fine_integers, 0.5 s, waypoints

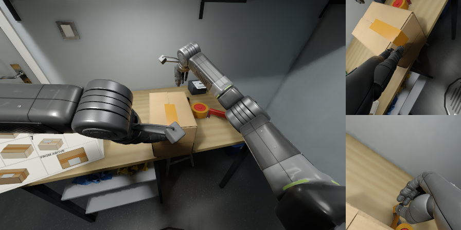R 719 -217 220, 9 -1 -100, 99 -12 9, 5, tips 15 36 124, 21 57 125, 4 57 126, -12 58 122, -28 59 110. L 308 -6 221, -21 12 -97, -84 48 24, 28, tips 56 -104 74, 27 -144 97, 5 -150 106, -18 -145 97, -40 -123 85. Base. Head -15 38. Camera 102 -22 558, 72 -20 -66, -25 -97 1
71942,-21740,22003,23043,20331,901,542,1514,3634,12435,2093,5671,12532,425,5682,12555,-1233,5795,12191,-2799,5921,10960,30830,-649,22103,15130,-25987,-3182,2796,5572,-10394,7436,2688,-14376,9664,453,-15004,10631,-1783,-14506,9713,-3975,-12281,8503,0,0,0,-2551,6709

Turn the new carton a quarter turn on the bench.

71327,-21747,18254,23037,20326,898,552,1540,3682,12495,2090,5646,12566,425,5696,12562,-1237,5872,12200,-2793,5918,10961,31424,-602,18438,15134,-25992,-3179,2820,5572,-10431,7448,2673,-14404,9648,447,-15324,10211,-1790,-14517,9700,-3940,-12251,8533,4,-1,3,-2553,6725
